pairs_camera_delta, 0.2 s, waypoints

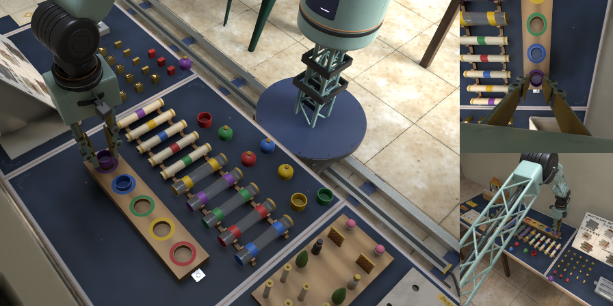R -294 -3 1023, -4 60 80, -83 42 -36, 36. Base. Camera 896, 5 -61 -79

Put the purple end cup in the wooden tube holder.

position x=+0 y=+5 z=+6 rotation rx=-0.3 ry=-0.1 rz=+0.4 grip=-10 | base forward=+0 left=+0 turn_left=+0.0
